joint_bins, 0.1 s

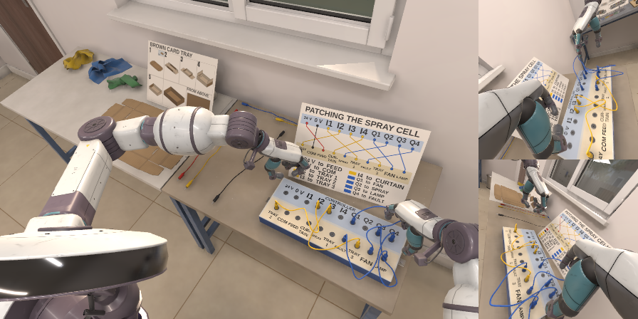R joints 53 62 -16 110 85 -69 -18, 668 -354 201, 2 10 -99, 71 70 9, 53, tips 21 9 153, 21 111 154, 8 54 93. L joints 103 42 -78 112 68 -60 23, 691 -2 212, -2 -3 -100, -66 75 -1, 11, tips 24 -35 133, 26 -80 135, 9 -54 93. Torso joints 422. Base. Camera 165 -299 1084, 46 43 -78, 54 -83 -14

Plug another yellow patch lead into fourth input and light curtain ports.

130 129 129 128 130 126 128 107 128 128 128 128 128 128 128 128 128 127 134 128 126 132 131 117 16 129 126 127 128 129 128 128 128 126 128 128 128 128
